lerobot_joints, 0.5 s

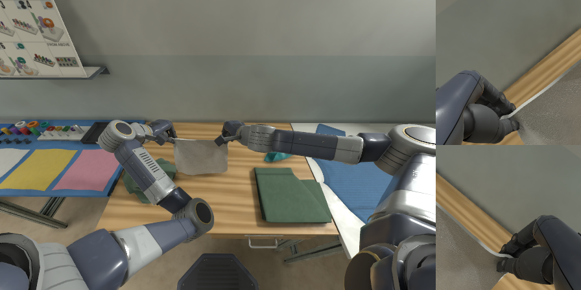R joints 36 86 -100 105 35 -52 79, 541 -32 381, 21 20 -96, 94 24 26, 0, tips 18 44 125, 23 57 127, 8 51 127, -13 47 122, -28 49 110. L joints -37 45 65 107 1 -94 -46, 542 181 385, 21 -20 -96, -93 26 -26, 0, tips 15 -41 125, 22 -51 126, 3 -49 126, -13 -47 122, -28 -49 109. Torso joints 648. Base. Head 0 49. Camera 112 0 846, 66 0 -75, 0 -100 0
{"right_j1.pos": 35.7, "right_j2.pos": 86.4, "right_j3.pos": -100.0, "right_j4.pos": 105.4, "right_j5.pos": 35.2, "right_j6.pos": -52.0, "right_j7.pos": 78.7, "right_grip.pos": 0, "right_thumb_x.pos": 17.6, "right_thumb_y.pos": 44.0, "right_thumb_z.pos": 125.4, "right_index_x.pos": 23.1, "right_index_y.pos": 56.6, "right_index_z.pos": 127.1, "right_middle_x.pos": 8.2, "right_middle_y.pos": 51.0, "right_middle_z.pos": 126.9, "right_ring_x.pos": -12.8, "right_ring_y.pos": 46.9, "right_ring_z.pos": 121.9, "right_little_x.pos": -28.0, "right_little_y.pos": 48.7, "right_little_z.pos": 109.6, "left_j1.pos": -37.5, "left_j2.pos": 45.4, "left_j3.pos": 64.6, "left_j4.pos": 107.2, "left_j5.pos": 0.9, "left_j6.pos": -94.3, "left_j7.pos": -45.6, "left_grip.pos": 0, "left_thumb_x.pos": 15.0, "left_thumb_y.pos": -40.9, "left_thumb_z.pos": 125.0, "left_index_x.pos": 22.2, "left_index_y.pos": -50.6, "left_index_z.pos": 125.8, "left_middle_x.pos": 3.2, "left_middle_y.pos": -48.9, "left_middle_z.pos": 125.8, "left_ring_x.pos": -12.6, "left_ring_y.pos": -46.8, "left_ring_z.pos": 121.9, "left_little_x.pos": -28.0, "left_little_y.pos": -49.4, "left_little_z.pos": 109.2, "t1.pos": 647.6, "forward.pos": 0.0, "left.pos": 0.0, "turn_left.pos": 0.0, "pan.pos": 0.1, "tilt.pos": 48.8}

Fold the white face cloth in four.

{"right_j1.pos": 36.8, "right_j2.pos": 83.4, "right_j3.pos": -103.0, "right_j4.pos": 108.7, "right_j5.pos": 29.0, "right_j6.pos": -53.4, "right_j7.pos": 82.6, "right_grip.pos": 0, "right_thumb_x.pos": 19.7, "right_thumb_y.pos": 83.1, "right_thumb_z.pos": 105.1, "right_index_x.pos": 19.2, "right_index_y.pos": 32.8, "right_index_z.pos": 116.3, "right_middle_x.pos": 4.7, "right_middle_y.pos": 38.3, "right_middle_z.pos": 120.3, "right_ring_x.pos": -12.8, "right_ring_y.pos": 46.9, "right_ring_z.pos": 121.9, "right_little_x.pos": -27.7, "right_little_y.pos": 49.5, "right_little_z.pos": 109.6, "left_j1.pos": -41.1, "left_j2.pos": 40.2, "left_j3.pos": 68.8, "left_j4.pos": 110.2, "left_j5.pos": 5.0, "left_j6.pos": -93.0, "left_j7.pos": -46.0, "left_grip.pos": 0, "left_thumb_x.pos": 19.8, "left_thumb_y.pos": -78.0, "left_thumb_z.pos": 105.3, "left_index_x.pos": 18.7, "left_index_y.pos": -29.0, "left_index_z.pos": 115.5, "left_middle_x.pos": 5.5, "left_middle_y.pos": -37.9, "left_middle_z.pos": 120.2, "left_ring_x.pos": -12.6, "left_ring_y.pos": -46.8, "left_ring_z.pos": 121.9, "left_little_x.pos": -27.6, "left_little_y.pos": -49.9, "left_little_z.pos": 109.2, "t1.pos": 648.3, "forward.pos": -0.2, "left.pos": -0.1, "turn_left.pos": 0.0, "pan.pos": 0.0, "tilt.pos": 48.8}
